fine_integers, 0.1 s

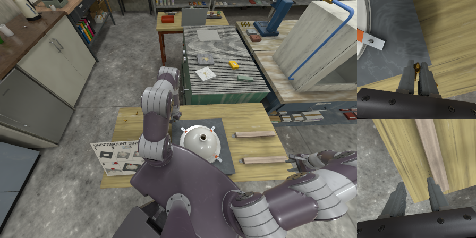R 481 -469 154, 0 0 -100, 89 45 0, 42. L 369 327 97, 0 1 -100, -13 99 1, 13. Base. Head 34 60. Camera -1 37 941, 41 28 -87, 56 -83 0
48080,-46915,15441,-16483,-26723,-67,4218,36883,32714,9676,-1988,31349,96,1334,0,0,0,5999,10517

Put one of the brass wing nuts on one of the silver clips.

48045,-46904,15459,-16483,-26724,-79,4218,39861,28106,11107,-482,31371,-14,0,7,-9,-3,5985,10515
